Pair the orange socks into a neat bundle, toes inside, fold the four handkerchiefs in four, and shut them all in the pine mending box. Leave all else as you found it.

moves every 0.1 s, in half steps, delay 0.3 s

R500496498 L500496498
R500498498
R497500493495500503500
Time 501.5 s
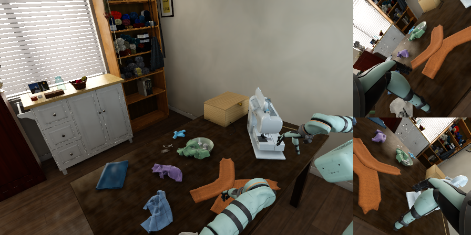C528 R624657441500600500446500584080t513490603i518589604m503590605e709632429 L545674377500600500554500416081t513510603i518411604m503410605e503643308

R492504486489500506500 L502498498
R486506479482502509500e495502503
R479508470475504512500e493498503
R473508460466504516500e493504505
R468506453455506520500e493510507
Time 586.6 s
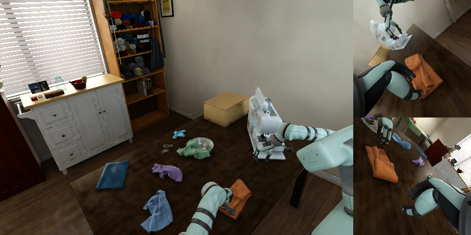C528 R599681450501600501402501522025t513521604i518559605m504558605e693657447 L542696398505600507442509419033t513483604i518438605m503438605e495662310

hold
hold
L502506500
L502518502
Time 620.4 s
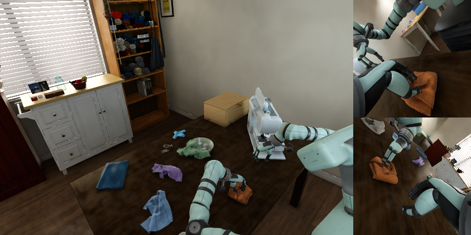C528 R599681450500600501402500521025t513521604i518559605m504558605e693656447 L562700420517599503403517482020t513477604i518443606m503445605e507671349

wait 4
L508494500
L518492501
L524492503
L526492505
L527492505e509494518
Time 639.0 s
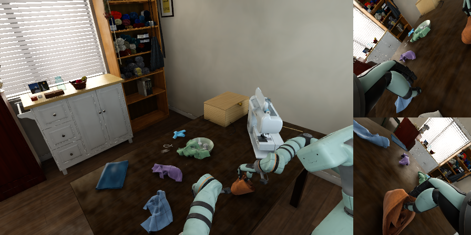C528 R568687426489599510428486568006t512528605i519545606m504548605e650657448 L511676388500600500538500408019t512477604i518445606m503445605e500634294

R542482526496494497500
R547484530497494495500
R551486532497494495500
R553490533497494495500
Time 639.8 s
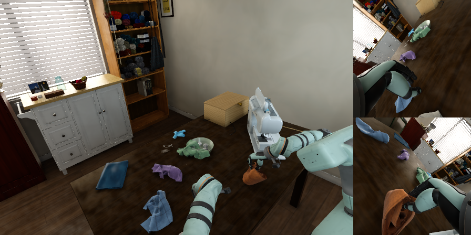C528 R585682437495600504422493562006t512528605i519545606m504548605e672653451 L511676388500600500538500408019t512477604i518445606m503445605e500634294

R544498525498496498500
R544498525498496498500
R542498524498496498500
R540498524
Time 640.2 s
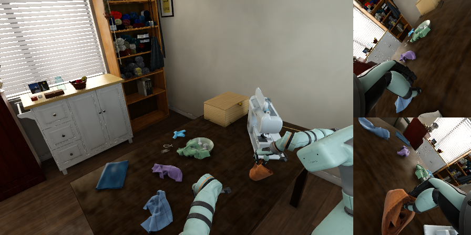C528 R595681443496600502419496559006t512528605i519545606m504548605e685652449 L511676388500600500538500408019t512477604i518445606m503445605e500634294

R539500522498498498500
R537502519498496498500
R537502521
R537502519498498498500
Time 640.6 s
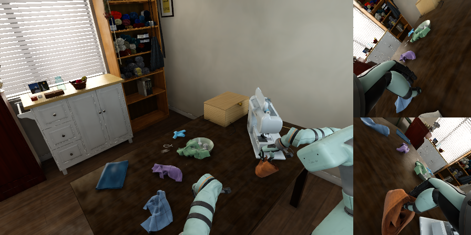C528 R604682448497600501418497557006t512528605i519545606m504548605e696651445 L511676388500600500538500408019t512477604i518445606m503445605e500634294

R533502517
R531502516500498498500
R530502516500496498500
R524502513
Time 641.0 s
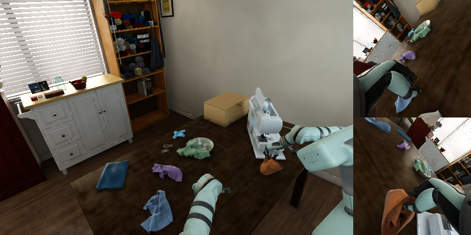C528 R612683453499600500417499555006t512528605i519545606m504548605e705649441 L511676388500600500538500408019t512477604i518445606m503445605e500634294

hold
hold
hold
hold
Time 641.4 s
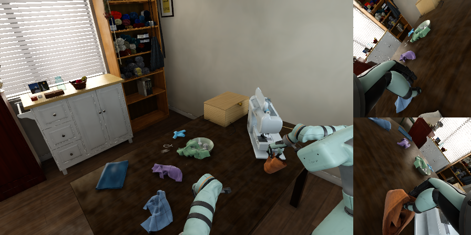C528 R618684456500600500415500553006t512528605i519545606m504548605e711646437 L511676388500600500538500408019t512477604i518445606m503445605e500634294

hold
hold
hold
hold
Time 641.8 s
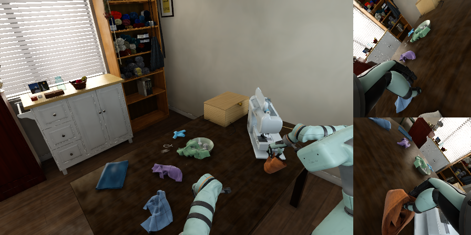C528 R618684456500600500416500554006t512528605i519545606m504548605e712646437 L511676388500600500538500408019t512477604i518445606m503445605e500634294

R504504499500498502500
R506514501
R508518502502498502500
R508518500504498503500
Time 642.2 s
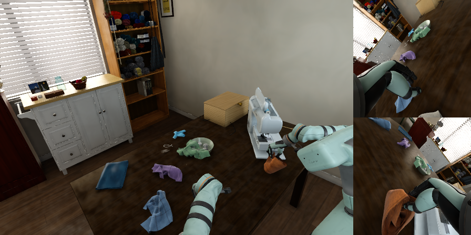C528 R618684456500600500415500553006t512528605i519545606m504548605e712646437 L511676388500600500538500408019t512477604i518445606m503445605e500634294

R508520500504496503500
R508522500501496504500
R508524502501496504500
R508524500501496504500
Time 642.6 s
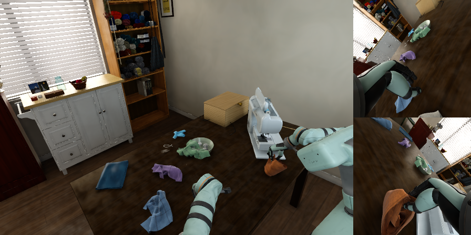C528 R619689457498600502415497552006t513528605i519545606m504548605e714647436 L511676388500600500538500408019t512477604i518445606m503445605e500634294

R508524500503498505500
R508522500503498505500
R509522498505500507500
R511522496504500509500
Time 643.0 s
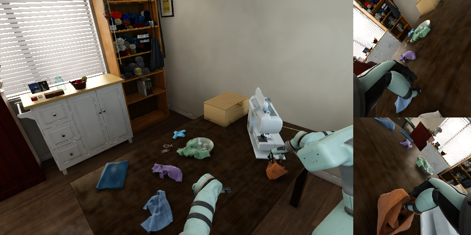C528 R620695457494600502413494549006t513528605i519545606m504548605e716648434 L511676388500600500538500408019t512477604i518445606m503445605e500634294

R511520494504500509500
R511518494505500507500
R509518494505500507500
R509516494505500507500
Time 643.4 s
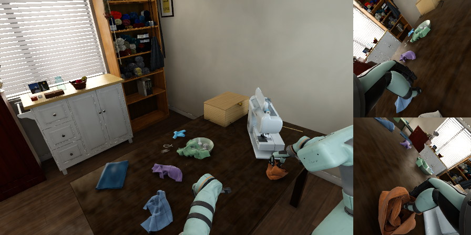C528 R622700457489599506414488549006t513528605i519545606m504548605e719648432 L511676388500600500538500408019t512477604i518445606m503445605e500634294

R509514494503500507500
R507512493503500505500
R505506495502500502500
hold
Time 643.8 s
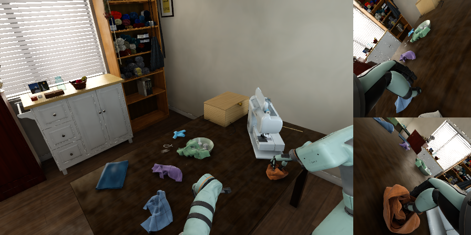C528 R624704456483598509414481548006t513528605i519545606m504548605e722647429 L511676388500600500538500408019t512477604i518445606m503445605e500634294

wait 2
Rt502520493
Rt501513496i498493497m500499499
Rt500500498i499507500m500507500
Rt500491499i499515500m500512500
Rt500489499i499514498m500511500
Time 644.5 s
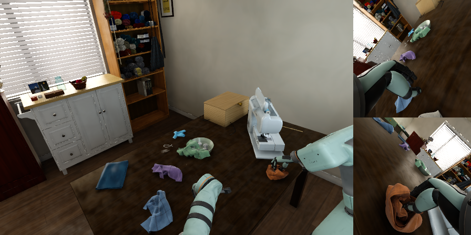C528 R624706456482598510415479548006t513528605i519545606m504548605e723647428 L511676388500600500538500408019t512477604i518445606m503445605e500634294

Rt500489500i499512498m500509500
Rt500495500i499508498
Rt500499500m500501500
Ri500501500m500499500
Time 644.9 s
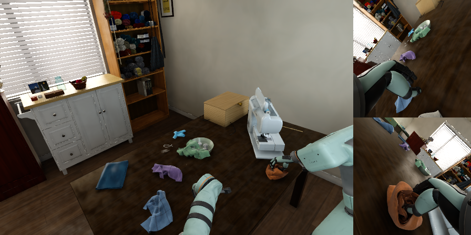C528 R624706456482598510415479548023t512522604i518557606m504558605e723647428 L511676388500600500538500408019t512477604i518445606m503445605e500634294

Rt501507500i500499501
Rt501512498i500494500m500497499
Rt501517496i500490499m500495499
hold
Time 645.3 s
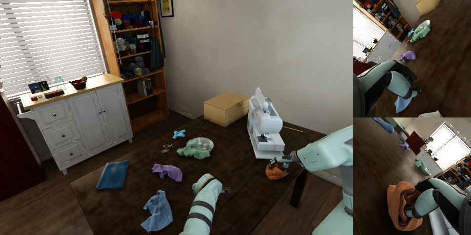C528 R624706456482598510415479548033t512517604i517564604m503562605e723647428 L511676388500600500538500408019t512477604i518445606m503445605e500634294

Rt499490502i501502501m500501501
Rt499484503
Rt499482503i501505502
Rt500493501i500502501
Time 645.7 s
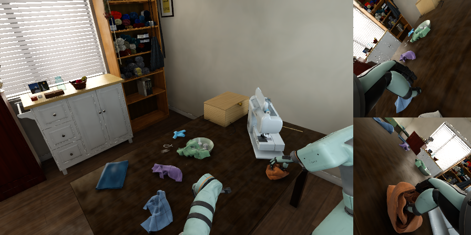C528 R624706456482598510415479548012t513532601i517556604m504558604e723647428 L511676388500600500538500408019t512477604i518445606m503445605e500634294

Rt500499500
Rt500502500i500499499
R503484494498500498500
R508466491497500495500t500501500
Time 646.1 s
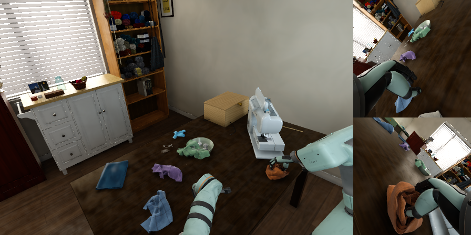C528 R624706456482598510415479548032t512516605i518561606m503560605e723647428 L511676388500600500538500408019t512477604i518445606m503445605e500634294

R508452491497500493500
R505446495496500491500
R495444493494502489500
R482440488494504491500
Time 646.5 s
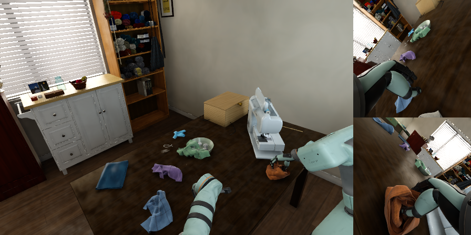C528 R625701455484598508414482548030t512518605i518560605m503560605e723643428 L511676388500600500538500408019t512477604i518445606m503445605e500634294

R468438486494504491500
R455440481494504489500
R448448476494504489500
R446456475496502491500
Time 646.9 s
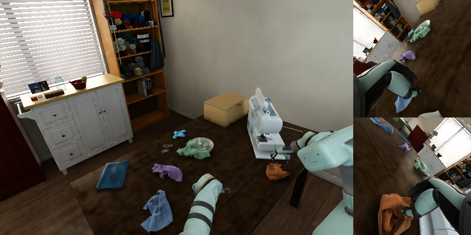C528 R623689453492600504414491551030t513518605i518560605m503560605e721640429 L511676388500600500538500408019t512477604i518445606m503445605e500634294

R448464476497502495500
R448470476
R448478476
R448482476
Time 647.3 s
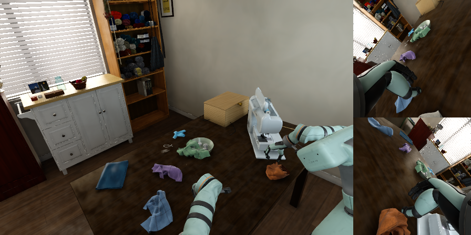C528 R611679448499600500415499553030t513518605i518560605m503560605e707648440 L511676388500600500538500408019t512477604i518445606m503445605e500634294

R450486476502500500500
R453492479
R469494484
R489496492
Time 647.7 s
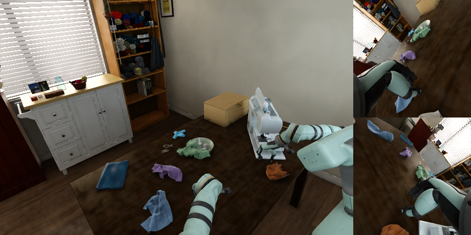C528 R599674443500600499415500553030t513518605i518560605m503560605e691649447 L511676388500600500538500408019t512477604i518445606m503445605e500634294

R500496498
hold
hold
L503500496500494500500
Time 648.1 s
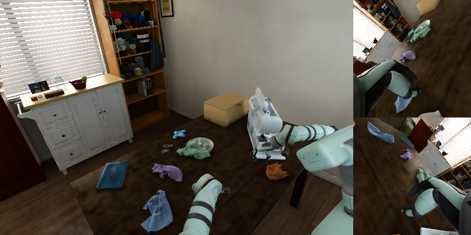C528 R593674440500600500416500553030t513518605i518560605m503560605e683649449 L511676388500600500538500408019t512477604i518445606m503445605e500634294

L505504493500488500500
L508506489500482500500
L509508487500478500500
L509510485500478502500
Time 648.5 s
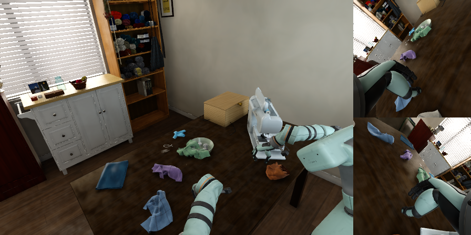C528 R593674441500600500415500553030t513518605i518560605m503560605e683649449 L512677388500600500541500409019t512477604i518445606m503445605e500634294

L511510486500476502500
L511510486500474500500
L511512484500474500500
L511512484500474500500
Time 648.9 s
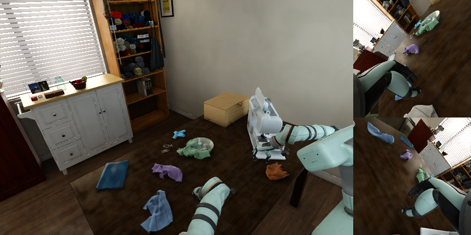C528 R593674441500600500415500553030t513518605i518560605m503560605e683649449 L513679385500600500555500417019t512477604i518445606m503445605e499635295

L511510486500474500500
L511510486500476500500
L511512486498478500500
L509510487498478500500
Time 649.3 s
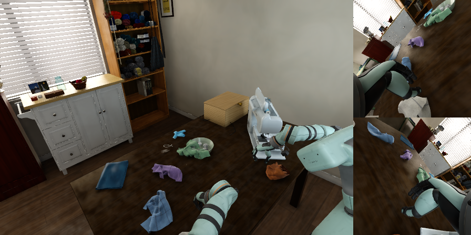C528 R593674441500600500415500553030t513518605i518560605m503560605e683649449 L515683382500600501571500430019t512477604i518445606m503445605e499635297

L508506489500480500500
L507504493500488500500
hold
hold
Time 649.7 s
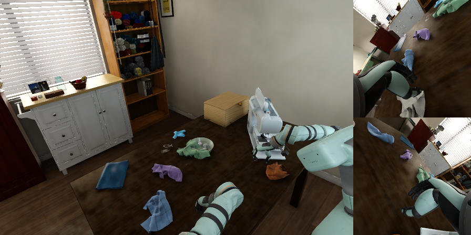C528 R593674441500600500415500553030t513518605i518560605m503560605e683649449 L517685379500600500582500443019t512477604i518445606m503445605e498636300

L501498496t500501501i500499500m500499500
L500498490500506500500m500498500
L497498485500512500500t500501500
L496500481500518502500
L494504478500520500500
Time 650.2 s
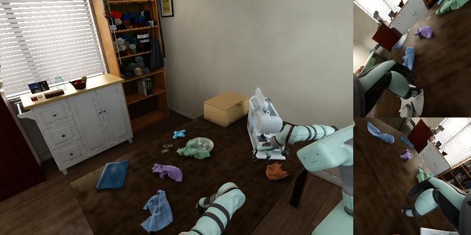C528 R593674441500600500415500553030t513518605i518560605m503560605e683649449 L517686378500600500584500446019t512477604i518445606m503445605e498637302

L492506478500520498500e511506451
L494508478500520500500e511510455
L492514476500520500500e519490457
L493518474500522500500e531456457
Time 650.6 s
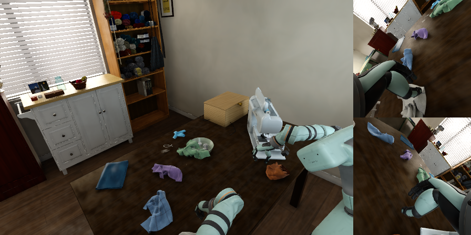C528 R593674441500600500415500553030t513518605i518560605m503560605e683649449 L516687375500600500577500436021t512478604i518444606m503444605e500635293

L493520474500524500500
L493524474500526500500
L493526474500526500500e532446490
L493528474500524498500
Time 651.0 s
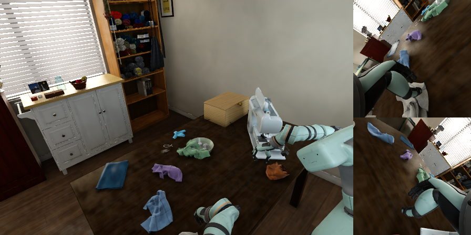C528 R593674441500600500415500553030t513518605i518560605m503560605e683649449 L514691370500600500566500425021t512478604i518444606m503444605e505630282

L492532476502520498500
L492538480502520500500
L493542482500518500500
L495544483500514500500
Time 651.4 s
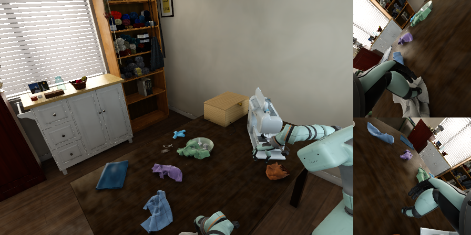C528 R594674441500600500415500553030t513518605i518560605m503560605e683649449 L512697365500600500549500413021t512478604i518444606m503444605e513617279

L498530487500510500500
L501510494
hold
hold
